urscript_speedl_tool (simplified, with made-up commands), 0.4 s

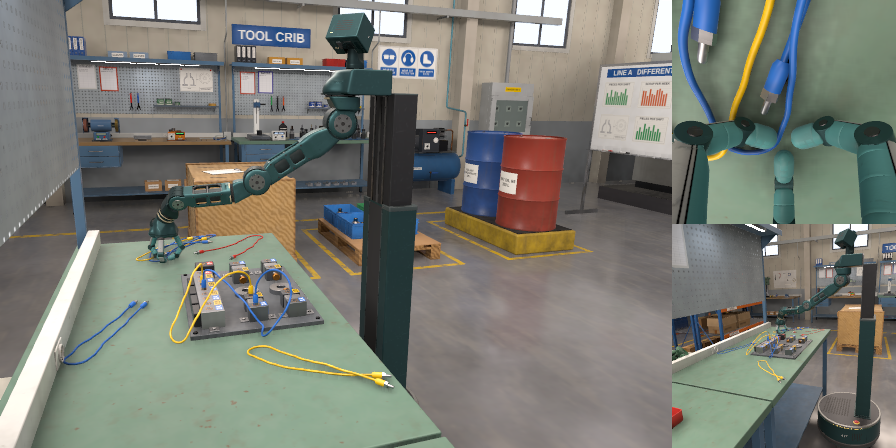R -581 566 1697, 0 100 0, 91 0 -41, 16, tips 0 -16 136, 14 8 136, -14 8 136. Base. Camera 1414, 1 24 97, 100 -2 0

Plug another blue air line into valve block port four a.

speedl(in_tool([0.000, 0.000, 0.000, 0.00, 0.00, 0.00]), a=5)
rq_move(232)
set_thumb([0.000, 0.005, 0.001])
set_index([-0.004, -0.002, 0.001])
set_middle([0.007, -0.003, 0.002])
set_base([0.000, 0.000, 0.000])
